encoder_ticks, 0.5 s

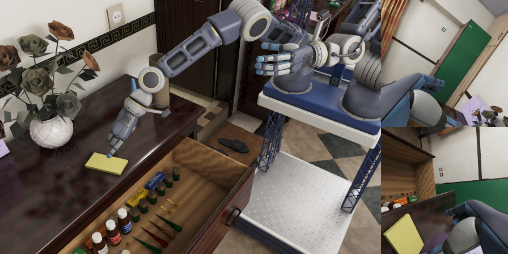R joints 12 53 -18 69 54 20 -90, 889 -393 1055, 16 -45 -88, 95 32 1, 54, tips 12 -6 104, 13 85 105, 5 36 62, -8 34 55. L joints -15 1 0 132 -25 -46 103, 657 -87 1344, 34 -94 -5, -94 -33 -8, 81, tips 13 10 103, 18 -89 104, 3 -89 105, -11 -90 102. Torso joints 624. Camera 1315 179 1697, -62 -45 -64, -59 81 0
2184,2651,1849,2828,2663,2276,1020,54,12,-6,104,13,85,105,5,36,62,-8,34,55,1875,2061,2049,3547,1759,1520,3219,81,13,10,103,18,-89,104,3,-89,105,-11,-90,102,624

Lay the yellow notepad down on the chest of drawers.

2164,2630,1828,2839,2649,2289,1048,54,12,-7,104,13,85,105,5,37,61,-8,34,55,1875,2060,2049,3547,1758,1520,3219,81,13,10,103,18,-89,104,3,-89,105,-11,-90,102,624
